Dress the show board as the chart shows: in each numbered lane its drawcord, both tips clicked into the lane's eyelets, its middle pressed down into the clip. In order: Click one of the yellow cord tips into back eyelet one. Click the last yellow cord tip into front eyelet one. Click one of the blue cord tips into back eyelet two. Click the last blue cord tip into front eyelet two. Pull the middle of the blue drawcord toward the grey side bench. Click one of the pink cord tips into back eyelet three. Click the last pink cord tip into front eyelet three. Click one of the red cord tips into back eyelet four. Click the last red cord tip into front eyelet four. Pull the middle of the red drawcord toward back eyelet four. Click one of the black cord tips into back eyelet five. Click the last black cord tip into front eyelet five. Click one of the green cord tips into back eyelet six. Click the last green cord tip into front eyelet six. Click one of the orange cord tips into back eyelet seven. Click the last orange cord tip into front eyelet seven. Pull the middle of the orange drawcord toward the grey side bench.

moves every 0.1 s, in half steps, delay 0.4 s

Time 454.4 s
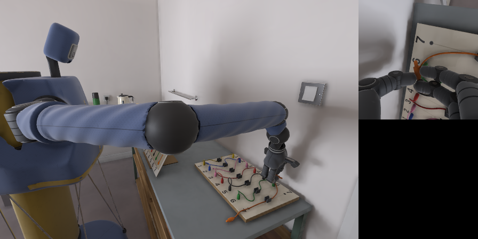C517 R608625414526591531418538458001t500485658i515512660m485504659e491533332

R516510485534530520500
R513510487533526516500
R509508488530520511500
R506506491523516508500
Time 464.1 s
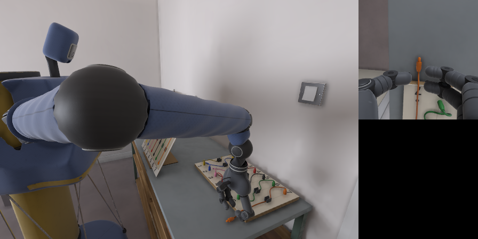C517 R548634372499600500460500592022t500477659i515522660m485522660e470515304

R498502501
hold
hold
Rt500504500i500495500m500496500
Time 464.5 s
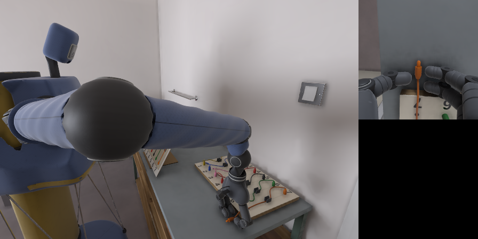C517 R548643373500600500461500592022t500477659i515522660m485522660e471519305

Rt500505500m500495500
Ri500495500m500495500
Rt500504500i500495500m500495500
Rt500503500i500495500m500495500
Rt500503500i500495500m500495500
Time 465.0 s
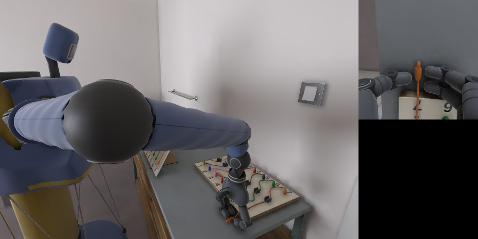C517 R548643373500600500461500592021t500477659i515521660m485521660e471519305

Rt500504500i500495500m500495500
Rt500499500i500500499m500495500
Rm500495500
Rm500495499
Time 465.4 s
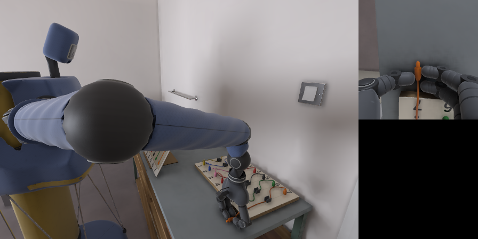C517 R548643373500600500461500592009t500483659i515514660m485514660e471519305

Rm500495500
Rt500502499m500500499
Rt500504498i500498499m500499499
Rt500504499i500498500m500500499
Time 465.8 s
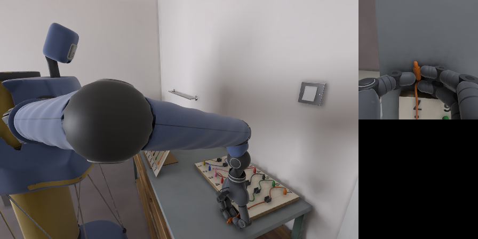C517 R548643373500600500461500592005t500483659i515513660m485509660e471519305

R498496501
R498490501
R498482501
R498474501m500499500
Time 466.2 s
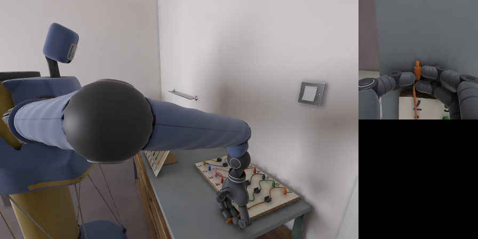C517 R548643373500600500461500592004t500483658i515513660m485507660e471519305

R498470501
R498464501
R498458501
R498460501t500502499i500498499m500499499
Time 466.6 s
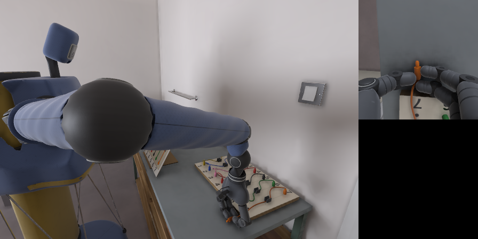C517 R548642373500600500461500592003t500485659i515513660m485507660e471518304

R498468501e499486504
hold
R500492502m500499500
hold
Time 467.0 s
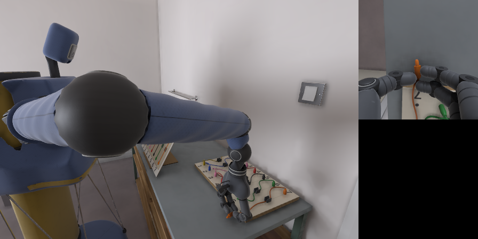C517 R548635373500600500461500592001t500485658i515512660m485506660e469516304

R498496501
hold
hold
hold
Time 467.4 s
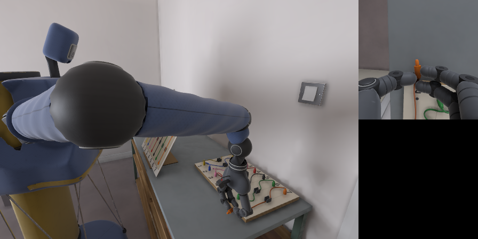C517 R548631372500600500461500592001t500485658i515512660m485505659e469513304

R498492508500492498500
R499488514503482495500
R496484524504472493500
R497480528506462491500
R499476537509452488500e485496484
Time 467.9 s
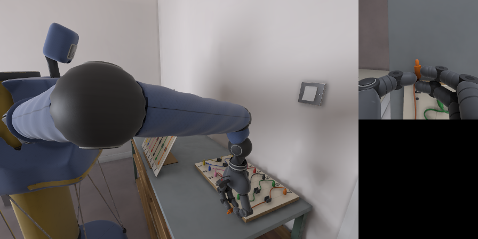C517 R548631373500600500461500592001t500485658i515512660m485505659e469513304

R500476541512446484500e480498479
R504482544516444483500e479508475
R510488545520442484500e480518473
R515492543524442487500t500502499i500497499m500499500
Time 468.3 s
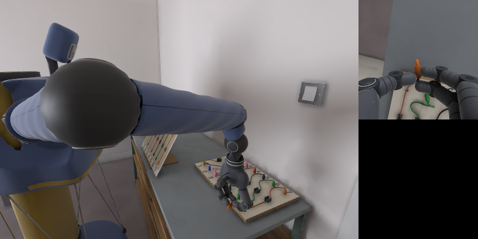C517 R548628378505600504440500580001t500485658i515512660m485505659e467513302

R516496543526444488500
R519498542527446490500t500503499
R518500535529448492500
R521500524528450494500e510526502
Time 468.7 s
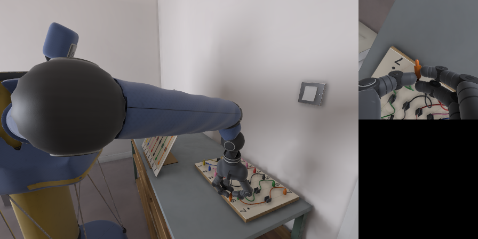C517 R550625387511597520413500549001t500485658i515512660m485505659e463512298

R521504507527454498500e516522510
R526510488529454501500e523520518
R527516472530456503500
R524514467528460505500
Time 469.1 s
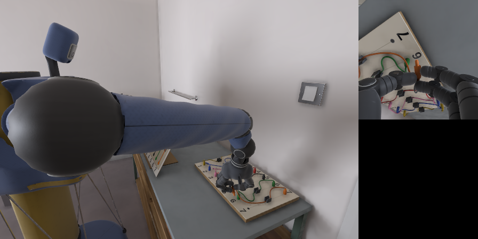C517 R554625396505591541401500512000t500486659i515512660m485504659e463518296

R521510474521466505500
R514506483516476504500
R509504490510484502500
R503500495506492501500
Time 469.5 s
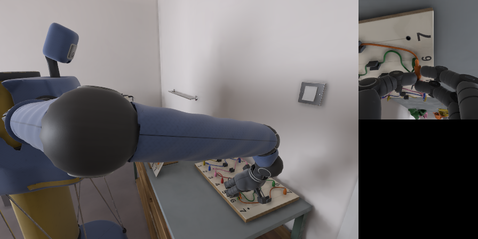C517 R559628392487581557402500479000t500486659i515512661m485504659e467521300

hold
hold
hold
R498500500503500503500
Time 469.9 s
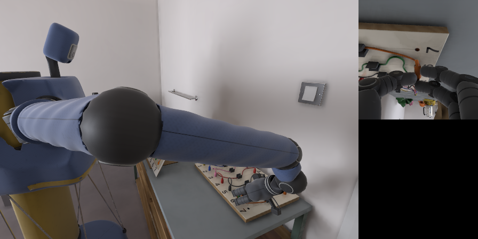C517 R562630389475574562407500463000t500486659i515512661m485504659e474522308

R497502495509500504500
R498506493513500505500
R497506493513500505500
R497508493511500505500
R499508494510500502500
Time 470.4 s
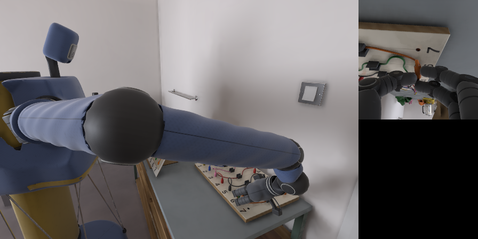C517 R562630389474573563407500463000t500486659i515512661m485504659e475523309

R501508494506500501500
R503506495
hold
hold
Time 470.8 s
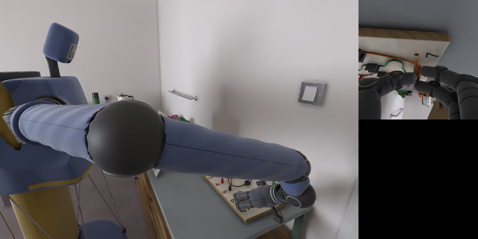C517 R562631387472567569407500462000t500486659i515512661m485504659e476527308

hold
hold
hold
hold
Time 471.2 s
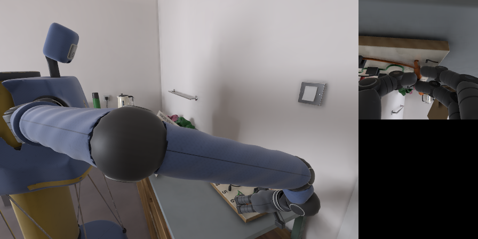C517 R563633386471564571407500462000t500486659i515512660m485504659e476529308

R494496501
R492496500
R494498499
R498500500
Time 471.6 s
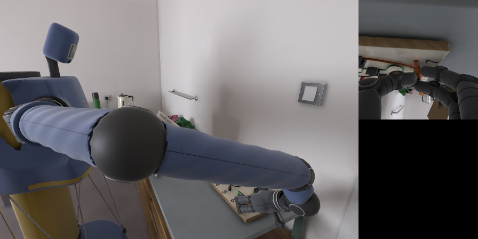C517 R563633386471564571407500462000t500486659i515512660m485504659e476529308

R500500500
hold
hold
hold
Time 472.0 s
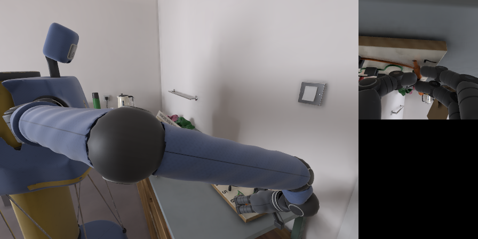C517 R562633385471565571407500462000t500486659i515512660m485504659e476529308

hold
R498496501502500500500
hold
R498496501502500500500
R498496501502500500500
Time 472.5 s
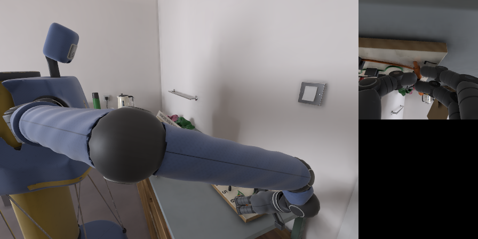C517 R562634385471564571407500462000t500486659i515512660m485504659e476529308

R498496501504500501500
hold
R498498500502500500500
R498496500502500500500
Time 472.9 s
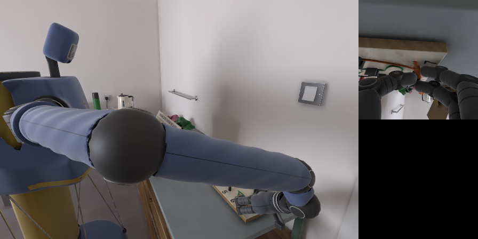C517 R562634385471564572407500462000t500486659i515512661m485504659e476530308

hold
R498496501502500500500
R498496501504500501500
hold
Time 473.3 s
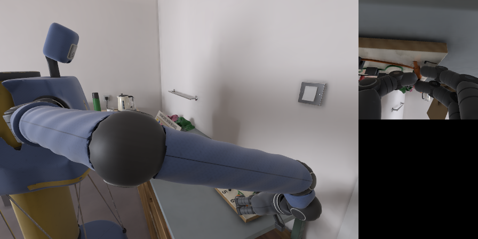C517 R562634385471562573407500462000t500486659i515512661m485504659e476531308

R498496501501500502500
R498496501501500502500
R500498502502500500500
R498498501502500500500
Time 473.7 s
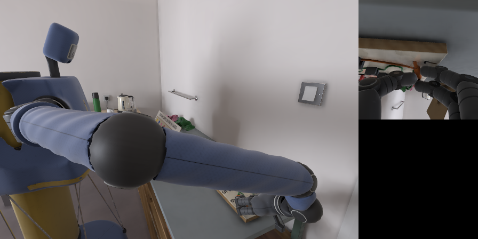C517 R562633385470560574407500462000t500486659i515512660m485504659e476532308

R498496501502500500500
R498496501502500500500
R498496501504500501500
hold
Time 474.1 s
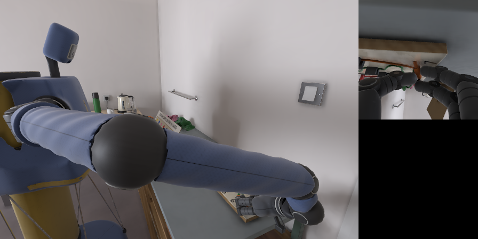C517 R562633385469559575407500462000t500486659i515512661m485504659e476532308

R498498500502500500500
R498496500502500500500
hold
R498496501502500500500
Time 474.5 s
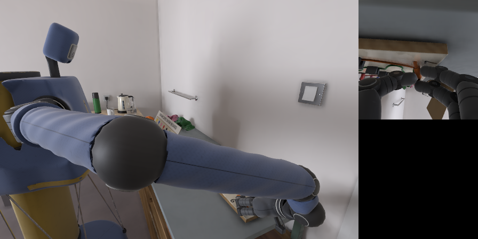C517 R562633385469557576407500462000t500486659i515512661m485504659e476533308

R498496501504500501500
hold
R498496501502502500500
R498496501502502500500
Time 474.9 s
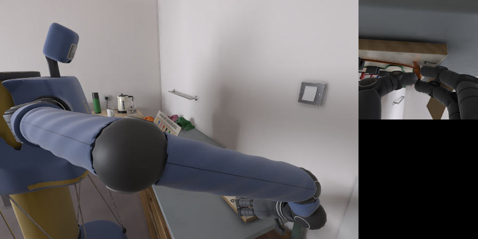C517 R562633385469556577408500462000t500486659i515512661m485504659e476534308

R498496500502500500500
R500496502502500500500
R500498502502500500500
R498498501503500503500
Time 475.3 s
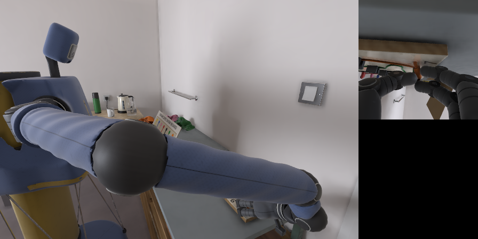C517 R562633385469554578407500462000t500486659i515512660m485504659e476535307

hold
R498496501502500500500
hold
hold
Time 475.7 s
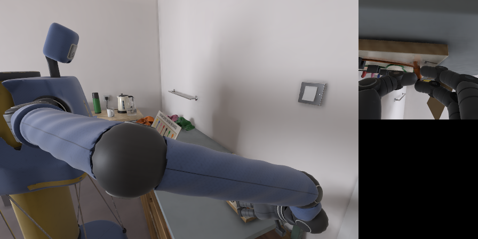C517 R563633385468553579407500463000t500486659i515512661m485504659e476536307

hold
R500498500498500500500
R503498497496500499500
R503498497495500497500
